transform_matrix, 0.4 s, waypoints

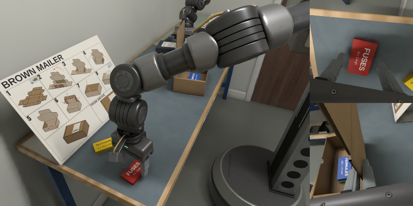R 548 -11 136, -9 82 -57, 99 11 0, 7. L 533 630 33, 0 0 -100, 96 -27 0, 66. Base. Camera 339 984 566, 27 -75 -60, -94 -33 -1
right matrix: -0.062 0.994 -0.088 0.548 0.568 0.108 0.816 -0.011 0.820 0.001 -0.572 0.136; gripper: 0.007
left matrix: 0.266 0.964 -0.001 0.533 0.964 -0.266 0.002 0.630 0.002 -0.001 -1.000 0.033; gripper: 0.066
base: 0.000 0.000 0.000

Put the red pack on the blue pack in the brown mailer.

right matrix: -0.061 0.994 -0.087 0.548 0.570 0.106 0.815 -0.011 0.819 0.000 -0.574 0.135; gripper: 0.000
left matrix: 0.267 0.964 0.000 0.535 0.964 -0.267 0.002 0.630 0.002 -0.001 -1.000 0.016
